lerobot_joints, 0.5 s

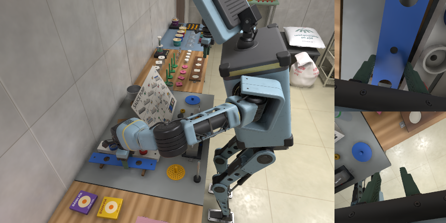R joints 112 99 -73 141 -75 103 58, 256 -402 284, 1 -1 -100, -25 -97 0, 40. L joints 111 46 -120 81 97 -62 -143, 538 346 55, 0 0 -100, 6 -100 0, 57. Torso joints 467. Base. Camera 177 937 916, 20 -74 -64, -97 -23 -3
{"right_j1.pos": 112.4, "right_j2.pos": 98.7, "right_j3.pos": -73.5, "right_j4.pos": 140.6, "right_j5.pos": -75.1, "right_j6.pos": 103.1, "right_j7.pos": 57.9, "right_grip.pos": 36, "left_j1.pos": 111.2, "left_j2.pos": 45.8, "left_j3.pos": -120.2, "left_j4.pos": 81.4, "left_j5.pos": 96.7, "left_j6.pos": -62.1, "left_j7.pos": -142.9, "left_grip.pos": 52, "t1.pos": 467.3, "forward.pos": 0.0, "left.pos": 0.0, "turn_left.pos": 0.0}

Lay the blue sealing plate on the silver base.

{"right_j1.pos": 112.5, "right_j2.pos": 98.8, "right_j3.pos": -73.4, "right_j4.pos": 140.6, "right_j5.pos": -75.0, "right_j6.pos": 103.1, "right_j7.pos": 57.9, "right_grip.pos": 36, "left_j1.pos": 121.6, "left_j2.pos": 51.4, "left_j3.pos": -121.5, "left_j4.pos": 102.9, "left_j5.pos": 93.8, "left_j6.pos": -67.5, "left_j7.pos": -107.9, "left_grip.pos": 43, "t1.pos": 467.1, "forward.pos": -0.1, "left.pos": 0.0, "turn_left.pos": 0.0}
